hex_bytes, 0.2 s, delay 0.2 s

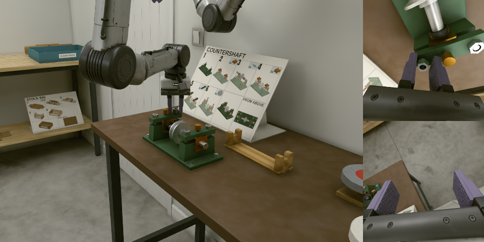R -109 -17 1451, -73 64 -22, -27 1 96, 94. L -15 331 1030, 1 100 0, -100 1 -3, 24. Base. Camera 437, 1 34 94, 100 -2 0

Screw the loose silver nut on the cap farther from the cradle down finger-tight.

8008008008008008000007FF80780280680A2BBBE5800800800
